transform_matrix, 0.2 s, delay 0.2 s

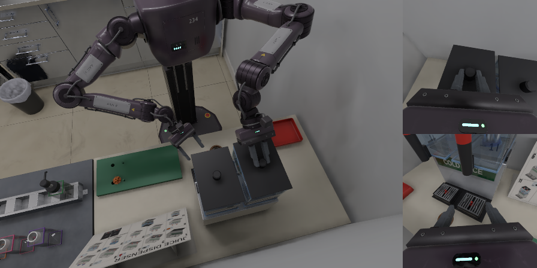R 473 -116 159, 74 31 -60, 38 -92 0, 74. L 685 45 385, 76 -3 -64, -6 -100 -2, 27. Base. Camera 856 -222 1068, -44 16 -88, 39 92 -2
right matrix: 0.557 0.383 0.737 0.473 0.228 -0.924 0.308 -0.116 0.799 -0.003 -0.602 0.159; gripper: 0.074
left matrix: 0.642 -0.065 0.764 0.685 -0.060 -0.998 -0.034 0.045 0.764 -0.024 -0.644 0.385; gripper: 0.027
base: 0.000 0.000 0.000

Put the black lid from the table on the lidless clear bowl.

left matrix: 0.656 -0.065 0.752 0.685 -0.081 -0.997 -0.016 0.043 0.751 -0.050 -0.659 0.376; gripper: 0.014
